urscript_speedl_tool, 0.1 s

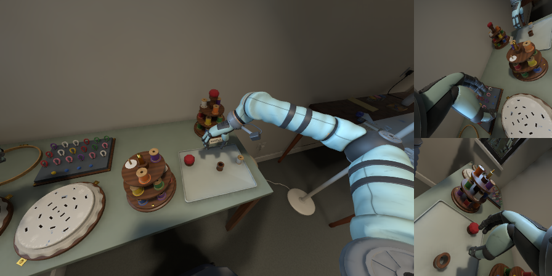R 63 382 338, -1 100 -1, -100 -1 1, 39, tips 13 14 105, 20 65 105, 6 65 105. L -390 246 133, 1 100 0, -27 0 -96, 39, tips 12 -13 104, 20 -65 105, 5 -65 105. Base. Head -20 31. Camera 518, 6 71 70, 100 -9 0

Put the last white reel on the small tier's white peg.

speedl(in_tool([-0.035, -0.205, 0.102, 0.05, 0.01, -0.11]), a=5) # right
rq_move(132) # right
set_thumb([0.000, 0.000, 0.000]) # right
set_index([0.000, 0.000, 0.000]) # right
set_middle([0.000, 0.000, 0.000]) # right
speedl(in_tool([0.000, 0.000, 0.000, 0.00, 0.00, 0.00]), a=5) # left
rq_move(130) # left
set_thumb([0.000, 0.000, 0.000]) # left
set_index([0.000, 0.000, 0.000]) # left
set_middle([0.000, 0.000, 0.000]) # left
set_base([0.000, 0.000, 0.00])
set_head([0.00, 0.00])
